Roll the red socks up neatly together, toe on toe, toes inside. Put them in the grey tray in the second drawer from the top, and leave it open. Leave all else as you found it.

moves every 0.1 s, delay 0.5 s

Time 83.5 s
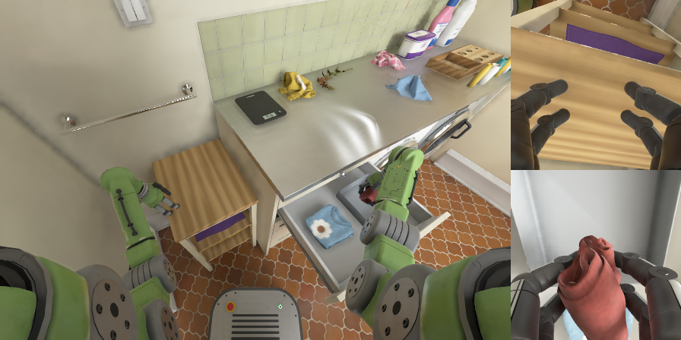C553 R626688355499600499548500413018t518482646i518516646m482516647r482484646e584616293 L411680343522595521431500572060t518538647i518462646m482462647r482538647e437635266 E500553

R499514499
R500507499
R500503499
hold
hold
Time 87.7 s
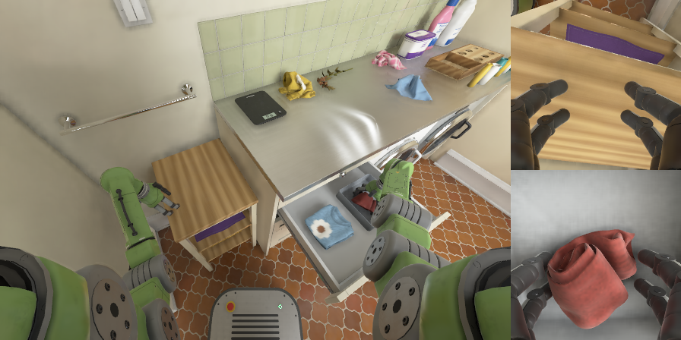C553 R630705357500600500548500412090t518447647i518553647m482552647r482448647e589614298 L411680343522595521431500572060t518538647i518462646m482462647r482538647e437635266 E500553

R499466498
R498458496
R496453493
R495454490
R492455487
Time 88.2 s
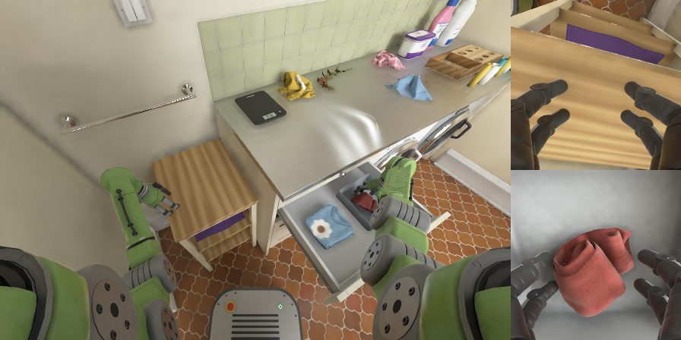C553 R630699357500600500548500412090t518447647i518553647m482552647r482448647e587615296 L411680343522595521431500572060t518538647i518462646m482462647r482538647e437635266 E500553

R490457484
R488459480
R488463478
R491477485
R496491493
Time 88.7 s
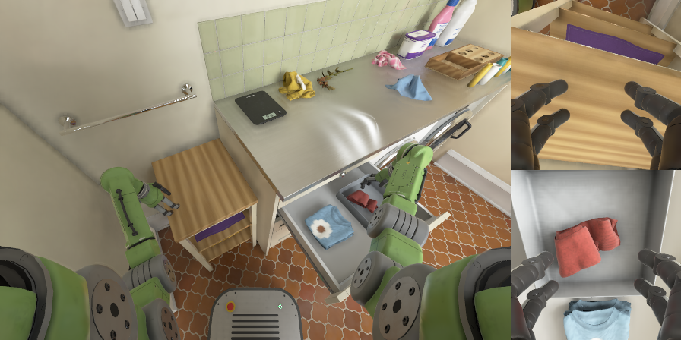C553 R629678355500600501548501412090t518447647i518553647m482552647r482447647e583614290 L411680343522595521431500572060t518538647i518462646m482462647r482538647e437635266 E500553

hold
hold
hold
hold
B500498501
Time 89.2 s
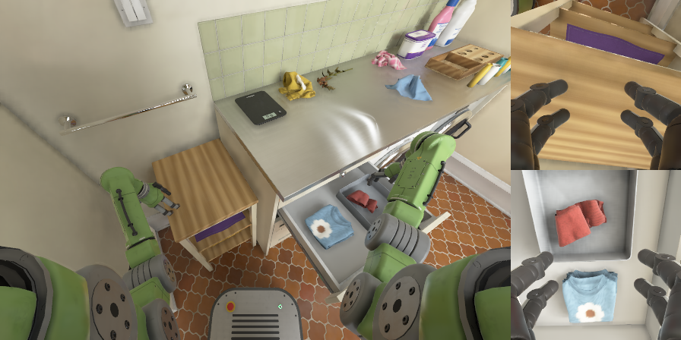C553 R624662347500600501548501412090t518447647i518553647m482552647r482447647e580612284 L411680343522595521431500572060t518538647i518462646m482462647r482538647e437635266 E500553

B498492503
B496483506
B494474509
B493465512
R503501499 B492456514
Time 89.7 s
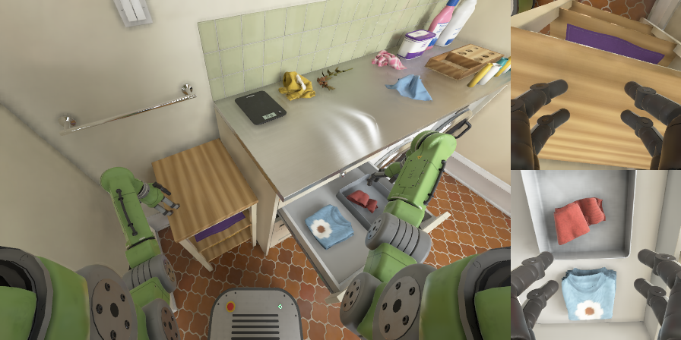C553 R624662346500600500548500412090t518447647i518553647m482552647r482447647e580612284 L411680343522595521431500572060t518538647i518462646m482462647r482538647e437635266 E500553

B491449517
B489443519
B488439521
B487435522
B487432523
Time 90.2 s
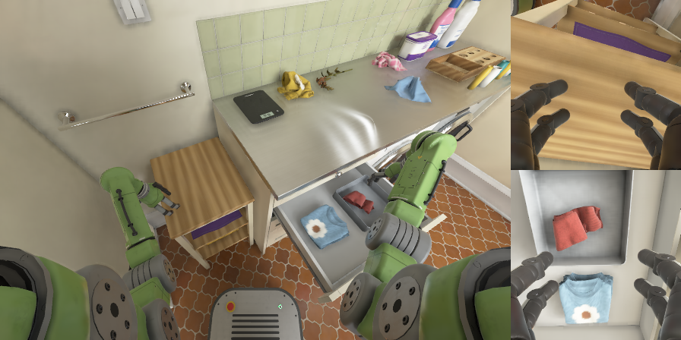C553 R625661346500600500548500412090t518447647i518553647m482552647r482447647e583612284 L412680343523595521431500572060t518538647i518462646m482462647r482538647e440635265 E500553

B487431523
B488431523
B488433523
B488435522
B488439521
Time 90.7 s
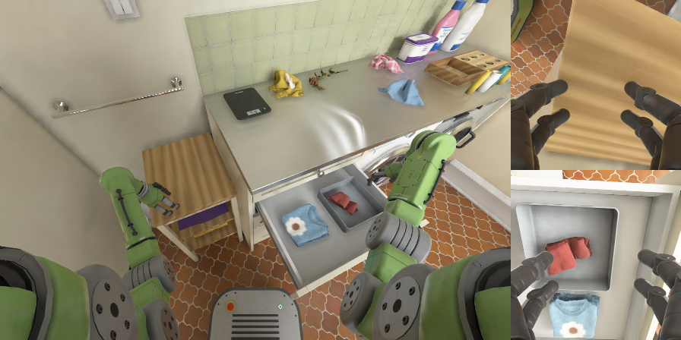C553 R624661347500600500548500412090t518447647i518553647m482552647r482447647e583612285 L411680343523595521431500572060t518538647i518462646m482462647r482538647e441635265 E500553

B489444519
B490451517
B492458515
B494466512
B495475508
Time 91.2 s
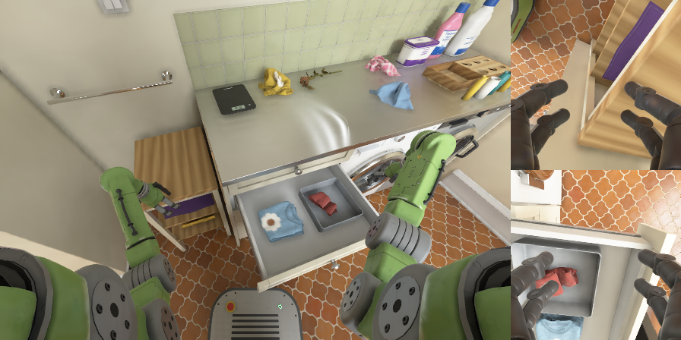C553 R624662347500600500548500412090t518447647i518553647m482552647r482447647e582612285 L411680343522595521431500572060t518538647i518462646m482462647r482538647e439635265 E500553

B496484505
hold
hold
hold
hold
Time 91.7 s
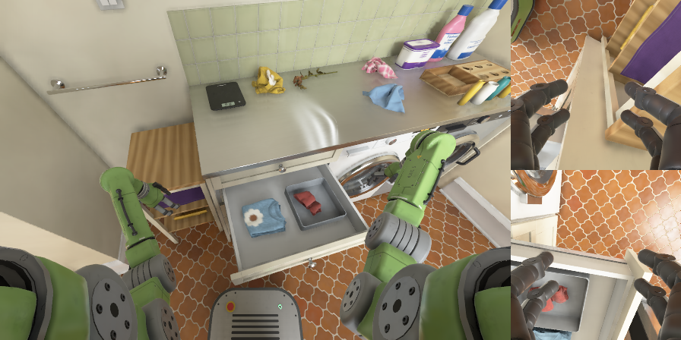C553 R623662347500600500548500412090t518447647i518553647m482552647r482447647e579612285 L410680343522595521431500572060t518538647i518462646m482462647r482538647e436635266 E500553

hold
hold
hold
hold
hold
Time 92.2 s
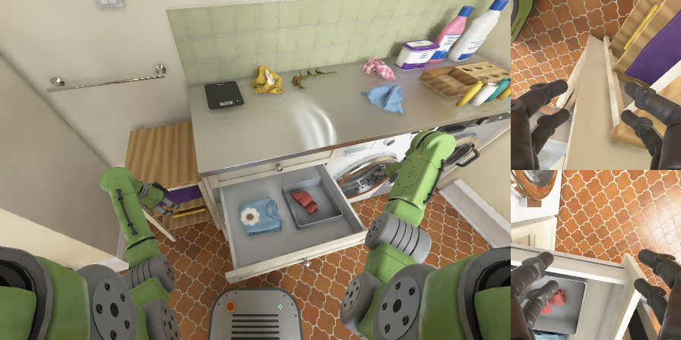C553 R624661347500600500548500412090t518447647i518553647m482552647r482447647e580612285 L411680343523595521431500572060t518538647i518462646m482462647r482538647e437635266 E500553

R479500503500501500500t500501500i500499500m500499500r500501500
R458501507
R447503509500502500500
R447504509
R448507509501502501500
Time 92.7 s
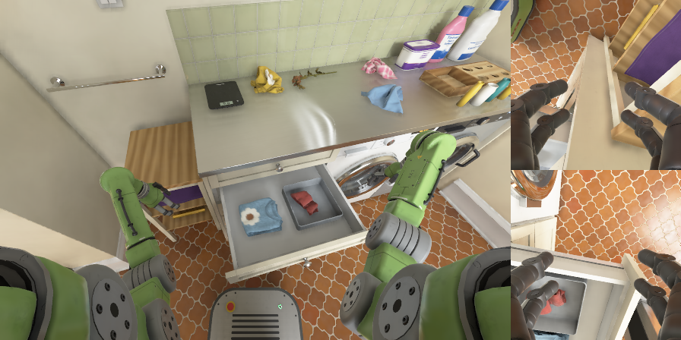C553 R624662347500600500548500412090t518447647i518553647m482552647r482447647e580612285 L411680343522595521431500572060t518538647i518462646m482462647r482538647e437635266 E500553

R448510510501502501500
R450513510500502501500
R451516510500502501500
R452519510500502501500
R455524510501502500500
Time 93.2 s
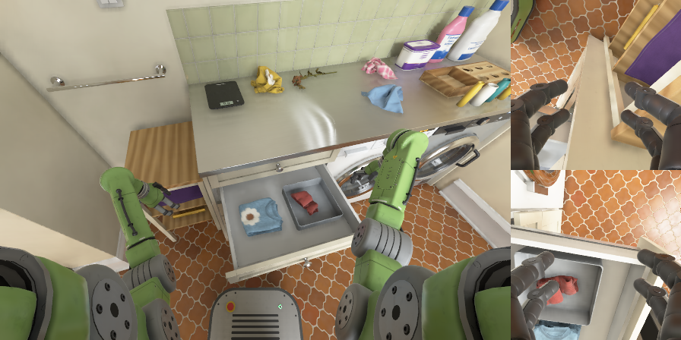C553 R603663350500600500546500411088t518448647i518552646m482552647r482448647e568617282 L411680343522595521431500572060t518538647i518462646m482462647r482538647e437635266 E500553

R458529510501502500500
R463534510501502501500
R469539510501502501500
R476541509501502501500
R486528505
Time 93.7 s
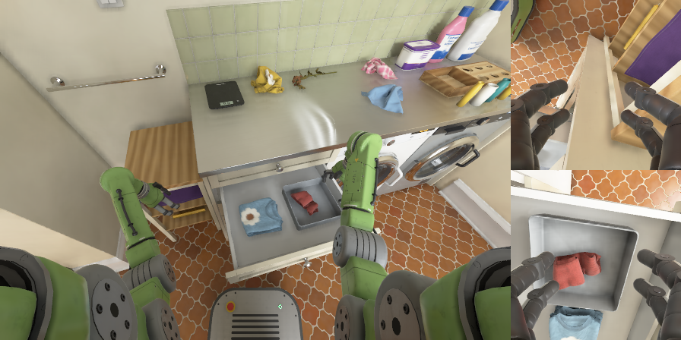C553 R575673356500600501542501409088t518448647i518552646m482552647r482448647e559623282 L411680343522595521431500572060t518538647i518462646m482462647r482538647e437635266 E500553

hold
R500500499
hold
hold
hold
